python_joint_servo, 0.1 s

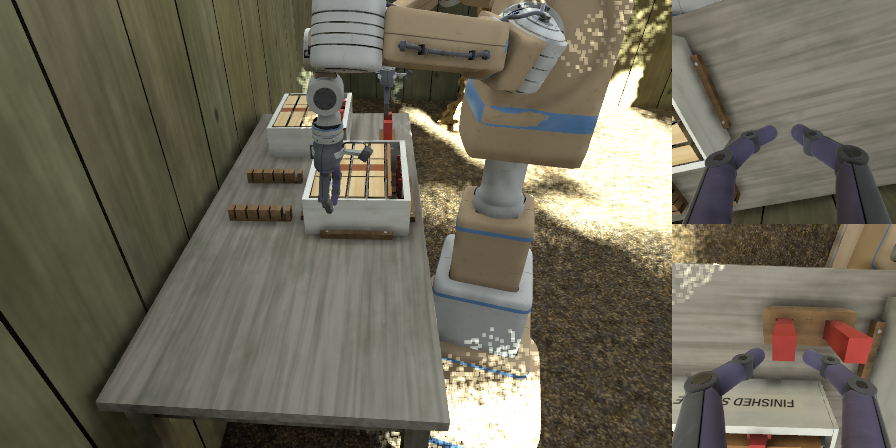R joints 94 47 -125 71 -60 12 11, 422 -462 146, 0 -1 -100, -26 97 -1, 39, tips 0 -28 146, 0 27 147. L joints 111 46 -120 119 -70 5 74, 340 307 237, 0 -1 -100, -6 100 -1, 13, tips 0 15 146, 0 -15 146. Torso joints 631. Base. Camera 50 1011 728, 30 -75 -58, -94 -34 -4
right.servo_j([1.643, 0.827, -2.181, 1.242, -1.051, 0.210, 0.200])
right.gripper.move(0.039)
right.move_thumb(0.000, -0.028, 0.146)
right.move_index(0.000, 0.027, 0.147)
left.servo_j([1.929, 0.794, -2.094, 2.072, -1.214, 0.088, 1.285])
left.gripper.move(0.013)
left.move_thumb(0.000, 0.015, 0.146)
left.move_index(0.000, -0.015, 0.146)
torso.move(0.631)
base.move(0.000, 0.000, 0.000)

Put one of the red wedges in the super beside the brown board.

right.servo_j([1.593, 0.818, -2.179, 1.215, -1.011, 0.201, 0.197])
right.move_index(0.000, 0.028, 0.147)
left.move_index(0.000, -0.014, 0.146)
